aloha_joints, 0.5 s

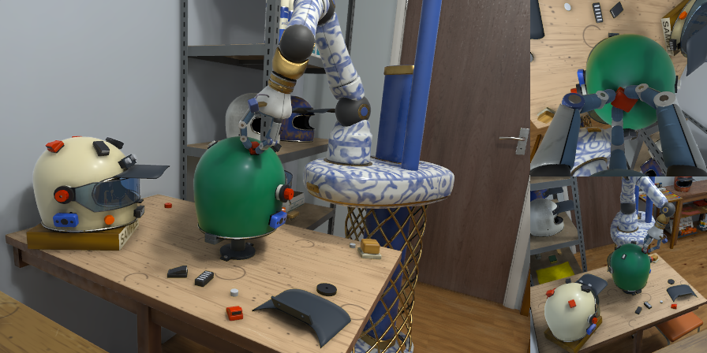R joints 1 29 42 101 136 -72 -33, 482 139 313, 13 -38 -92, -1 -93 38, 20, tips 0 -13 144, 18 8 145, -18 8 145. Torso joints 589. Base. Camera 908 915 429, -49 -84 -21, -87 49 5
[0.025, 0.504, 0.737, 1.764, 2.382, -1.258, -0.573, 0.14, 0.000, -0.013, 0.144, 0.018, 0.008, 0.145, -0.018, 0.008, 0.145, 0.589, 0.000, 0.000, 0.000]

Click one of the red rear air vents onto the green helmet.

[0.030, 0.497, 0.738, 1.770, 2.387, -1.257, -0.575, 0.03, 0.001, -0.009, 0.142, -0.004, 0.007, 0.136, 0.004, 0.004, 0.134, 0.589, 0.000, 0.000, 0.000]
